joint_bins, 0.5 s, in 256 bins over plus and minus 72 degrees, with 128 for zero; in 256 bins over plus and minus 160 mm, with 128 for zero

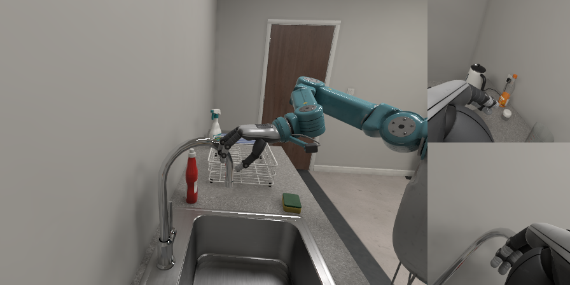R joints 31 107 -28 135 29 -72 95, 431 -501 470, 41 -34 -85, 66 -53 53, 31, tips 15 24 124, 21 70 126, 5 70 125. L joints 104 33 -57 130 62 -94 142, 423 26 637, 36 -79 -50, -88 -46 10, 96, tips 15 12 123, 21 -106 124, 4 -106 125. Torso joints 388. Camera 819 -134 696, -63 -71 -31, -76 65 3

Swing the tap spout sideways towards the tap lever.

136 141 108 116 126 150 132 83 128 128 128 128 128 128 127 127 128 128 128 128 128 128 128 128 255 128 128 128 128 128 128 128 128 128 128
